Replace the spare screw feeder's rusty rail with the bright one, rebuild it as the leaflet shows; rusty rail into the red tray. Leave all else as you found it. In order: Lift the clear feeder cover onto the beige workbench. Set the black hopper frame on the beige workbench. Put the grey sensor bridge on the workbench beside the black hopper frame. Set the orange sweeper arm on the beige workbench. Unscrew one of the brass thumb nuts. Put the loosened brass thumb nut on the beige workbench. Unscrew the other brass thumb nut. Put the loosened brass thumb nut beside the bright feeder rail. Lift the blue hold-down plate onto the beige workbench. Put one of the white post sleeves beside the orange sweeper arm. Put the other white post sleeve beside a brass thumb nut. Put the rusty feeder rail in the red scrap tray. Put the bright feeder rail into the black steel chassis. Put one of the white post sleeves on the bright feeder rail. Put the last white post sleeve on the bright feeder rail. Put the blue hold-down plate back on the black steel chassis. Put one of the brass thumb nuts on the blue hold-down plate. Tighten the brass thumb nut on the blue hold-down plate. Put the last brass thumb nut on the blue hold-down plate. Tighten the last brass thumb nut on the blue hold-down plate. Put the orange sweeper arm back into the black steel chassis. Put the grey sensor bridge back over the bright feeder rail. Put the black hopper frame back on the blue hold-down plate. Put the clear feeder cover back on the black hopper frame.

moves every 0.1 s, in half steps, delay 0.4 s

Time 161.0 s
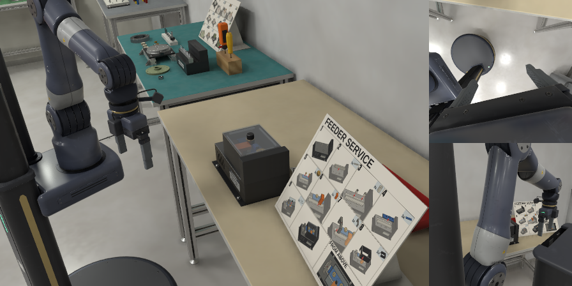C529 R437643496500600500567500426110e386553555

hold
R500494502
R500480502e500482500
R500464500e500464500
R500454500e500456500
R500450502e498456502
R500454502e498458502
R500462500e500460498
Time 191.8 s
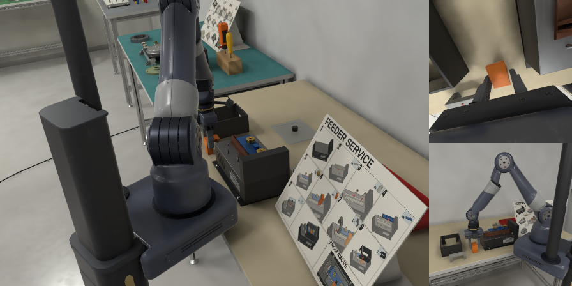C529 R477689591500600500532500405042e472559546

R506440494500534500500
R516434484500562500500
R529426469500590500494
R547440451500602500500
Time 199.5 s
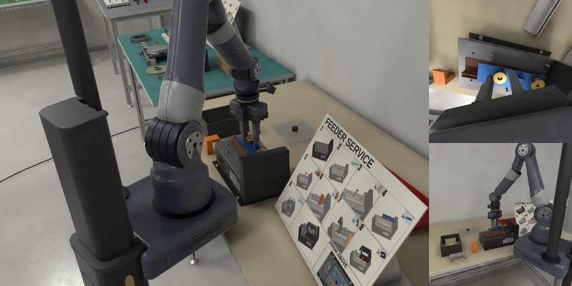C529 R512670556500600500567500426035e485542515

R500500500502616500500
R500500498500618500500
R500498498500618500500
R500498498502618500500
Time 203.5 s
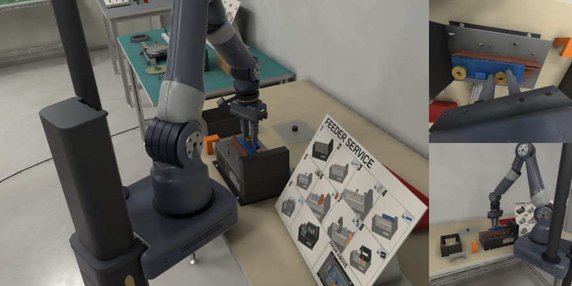C529 R511669556500600500432500573027e485542515

hold
R500500498500508500500
R500500498500548500500
R500500498500594500500
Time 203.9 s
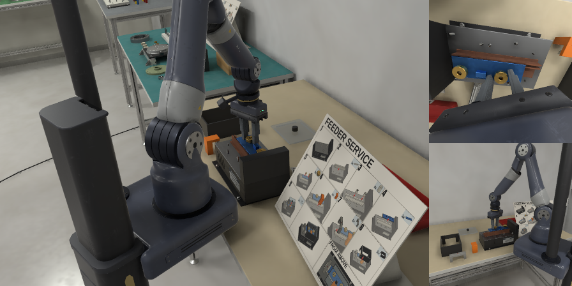C529 R512669556500600500432500574035e485542515

R500500498500614500500
R500498498500614500500
R500498500500616500500
R500500500500616500500
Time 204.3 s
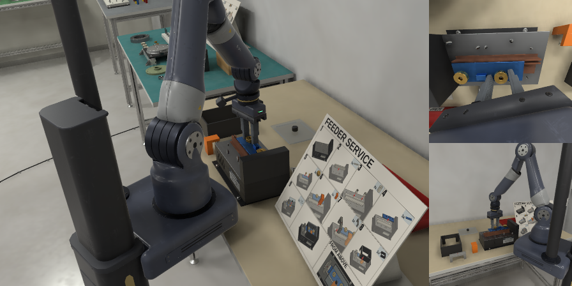C529 R512669556500600500454500589035e485542515

R500500498500618500500
R500498498500616500500
R500498498500618500500
R500500498500618500500
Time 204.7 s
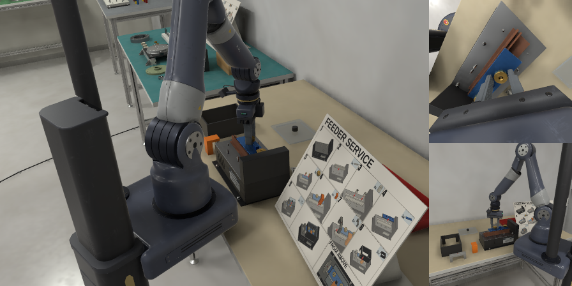C529 R512669556500600500539500592035e485542515

R500500498500616500500
R500500500500616500500
R500498500500618500500
R500498498500616500500
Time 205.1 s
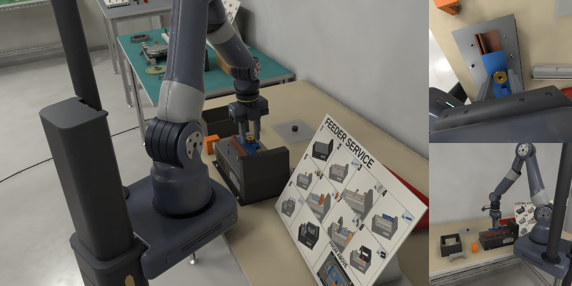C529 R512669556500600500596500527035e485542515

R500500498500614500500
R500500498500616500500
R502500498502616500500
R500498498502616500500
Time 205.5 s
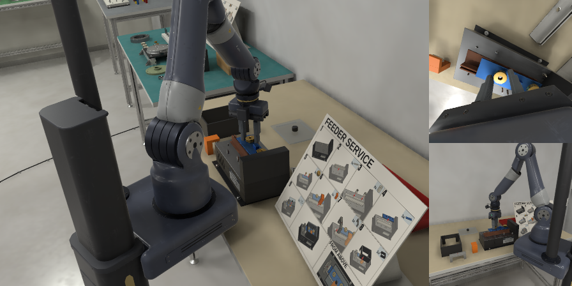C529 R512669556500600500581500442035e485542515

R500498498500616500500
R500500500500616500500
R500500500500616500500
R500498498500608500465
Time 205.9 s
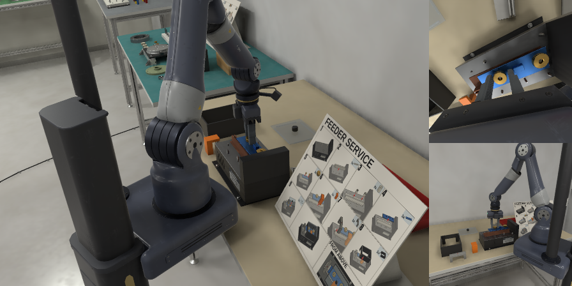C529 R512669556500600500506500400035e485542515

R500498498502568500500
R500500498502524500500
hold
R500500498500492500500
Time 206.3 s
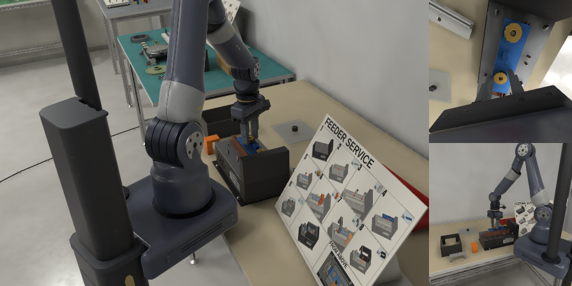C529 R512669556500600499427500432035e485542515

R500500498500450500500
R500500498500406500500
R500500498500386500500
R500500498500384500500
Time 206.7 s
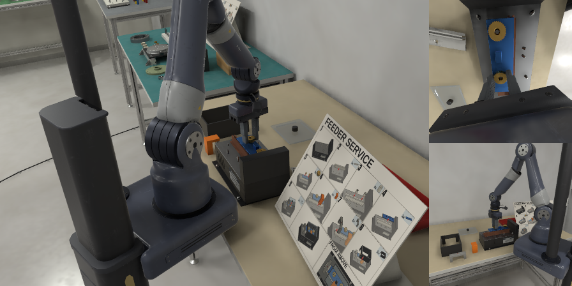C529 R512669556500600500415500447027e485542515

R500500498500384500500
R500500498500384500500
R500500496500382500500
R500500496500384500500
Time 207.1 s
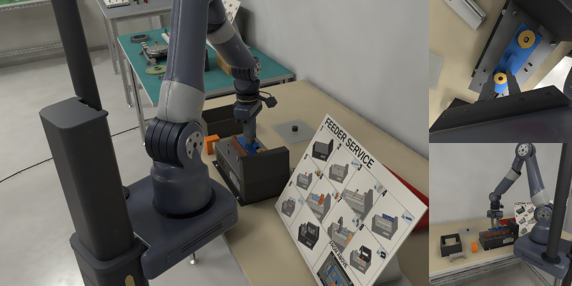C529 R512669556500600500469500405027e485542515

R500500496500382498500
R500500496500382498500
R500500496500386500500
R500500496500384500500
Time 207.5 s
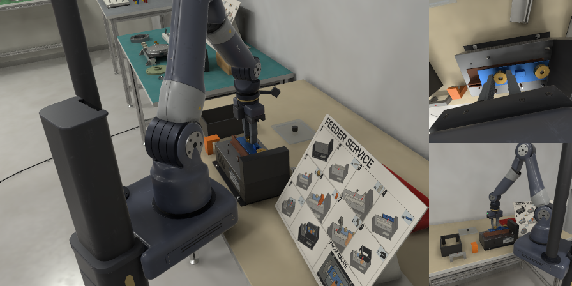C529 R512669556500600500554500416027e485542515

R500500496500382500500
R500500496500384500500
R502500496500382498500
R502500496500382498500
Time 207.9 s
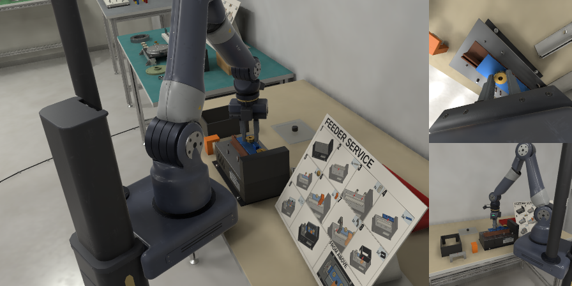C529 R512669556500600500599500490027e485542515

R502500496500386498500
R502500496500384498500
R502500496500380498500
R502500496500384498500
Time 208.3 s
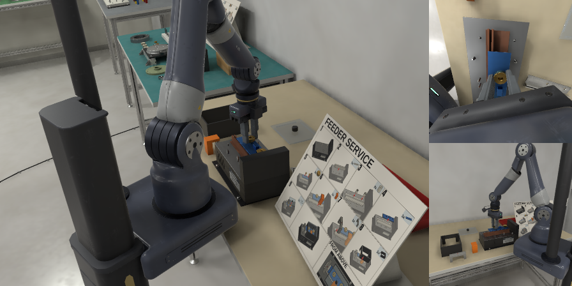C529 R511669556500600500570500571027e485542515

R502500496500384498500
R502500498500392500500
R502500498500432500500
R502500498500478500500
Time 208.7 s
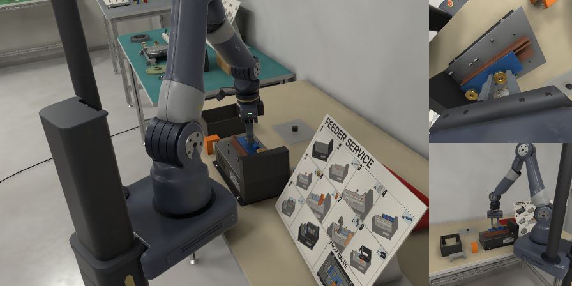C529 R511669556500600500489500599027e485542515

R502500498500496500500
hold
R502500498500500500510
R502500498500500500508
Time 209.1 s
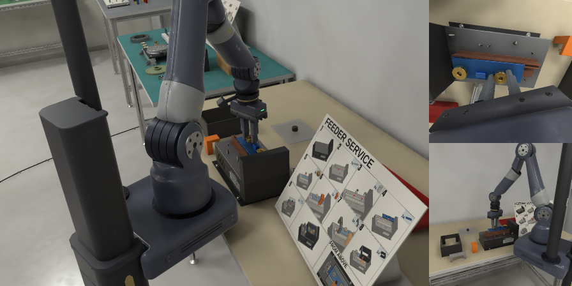C529 R511669556500600500433500574027e485542515

hold
hold
R500498498500510498500
R500498498500550498500
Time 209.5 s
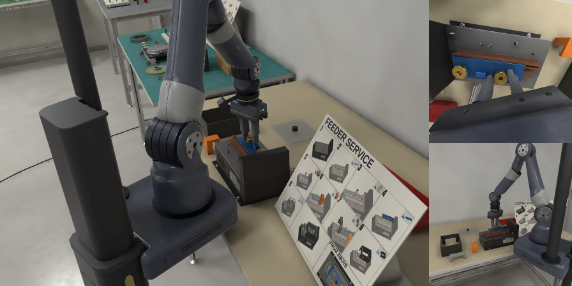C529 R512669556500600500432500573037e485542515

R500500498502592500500
R500500500502614500500
R500500500500618500500
R500498498500616500500
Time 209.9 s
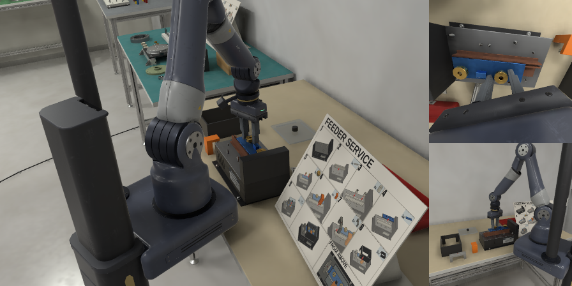C529 R512669556500600499438501578035e485542515

R500498498500618500500
R500500498500618500500
R500500498500616500500
R500500498502618500500
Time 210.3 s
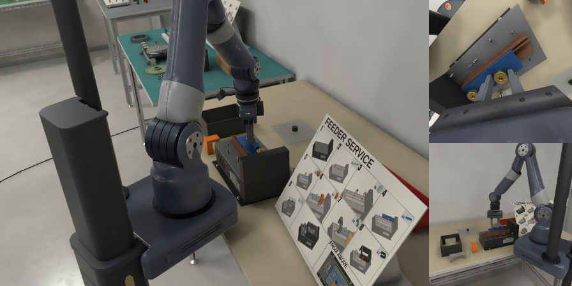C529 R512669556500600500517500599035e485542515

R500498498502616500500
R500498500500616502500
R500500500500616502500
R502500498500618500500
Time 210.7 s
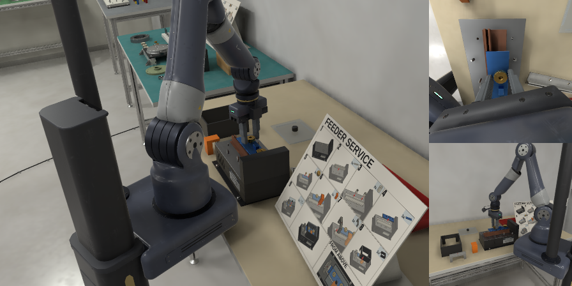C529 R512669556500600500588500548035e485542515

R500500498500616500500
R500498498500616500500
R500498498500616500500
R500500498500618500500
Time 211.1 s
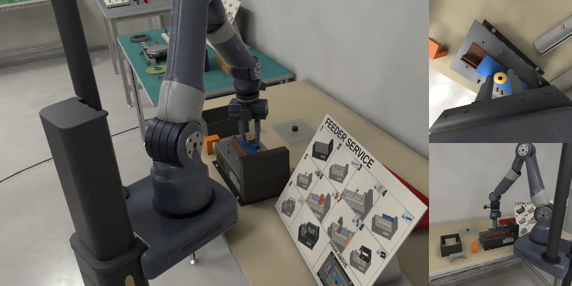C529 R512669556500600500592500462035e485542515

R500500498500616500500
R500500500502618500500
R500498500502618500500
R500498498500616500500
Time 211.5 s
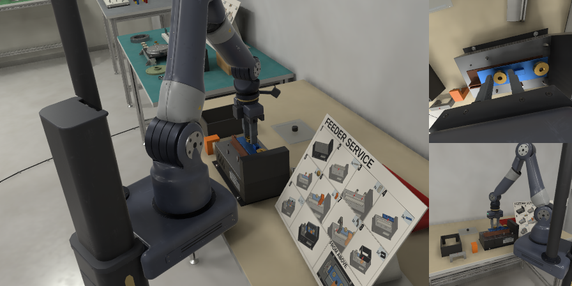C529 R512669556500600500528500404035e485542515

R500500498500608500465
R500500498500568500500
R500500498500524500500
hold
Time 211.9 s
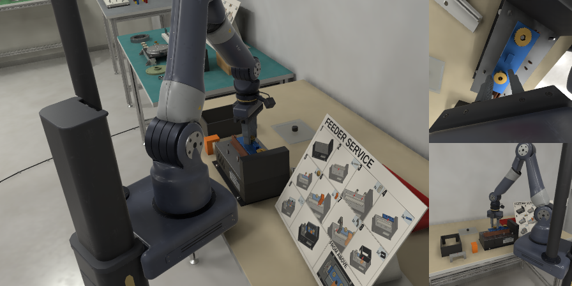C529 R512669556500600500443500418035e485542515

R500498498500492500500
R500498498500450500500
R500498498500406500500
R500498498500388500500
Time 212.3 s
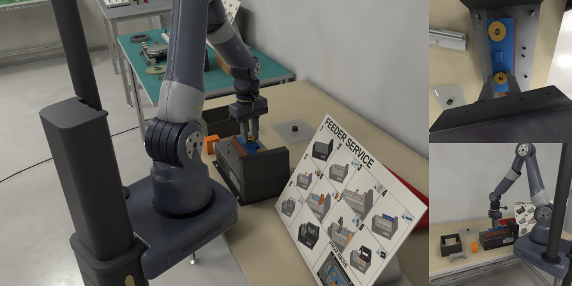C529 R512669556500600500415500448027e485542515

R500498498500384500500
R500498498500382500500
R500498498500384500500
R500498496500384500500
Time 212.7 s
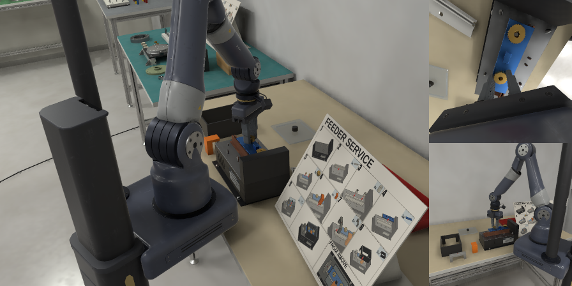C529 R512669556500600500449500414027e485542515

R500498496500382500500
R500498496500384500500
R500498496500382500500
R500498496500382500500
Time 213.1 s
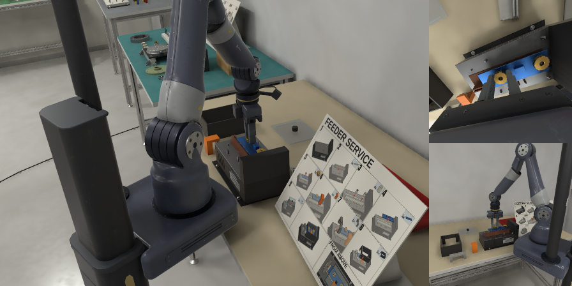C529 R512669556500600500535500406027e485542515

R500498496500384500500
R500498496500382500500
R500498496500382500500
R502498496500382500500
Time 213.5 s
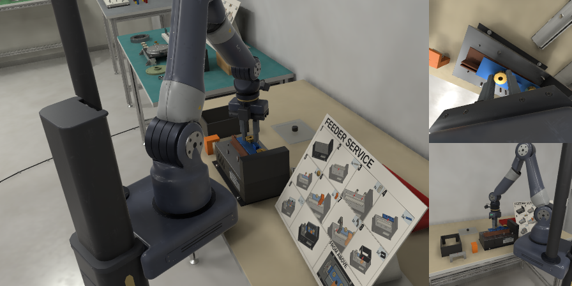C529 R512669556500600500595500468027e485542515

R502498496500382500500
R502498496500386500500
R502498496500382498500
R502498496500382498500
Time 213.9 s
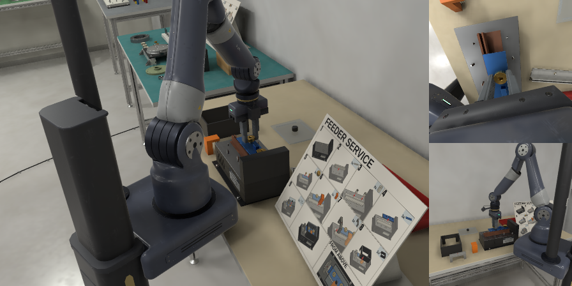C529 R511669556500600500584500554027e485542515

R502498496500382500500
R502498496500382500500
R502498498500390500500
R502498498500432500500
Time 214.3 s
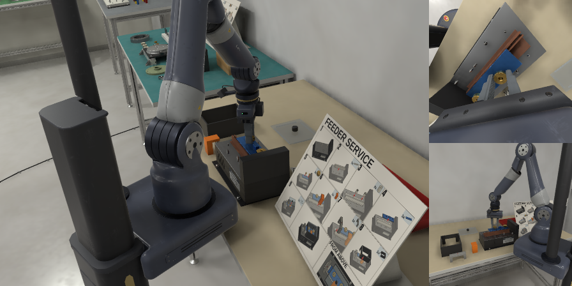C529 R511669556500600500512500599027e485542515

R502498498500476500500
hold
hold
R502498498500500500510
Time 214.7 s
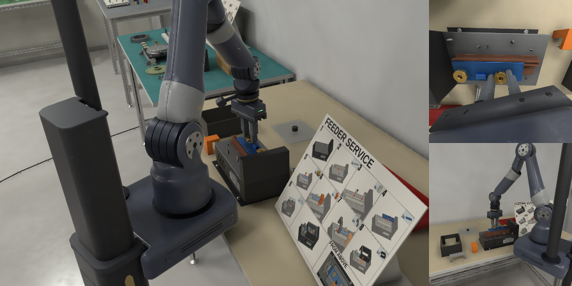C529 R511669556500600500435500576027e485542515

R502498498500500500508
hold
R500500498
R500500498500528500500
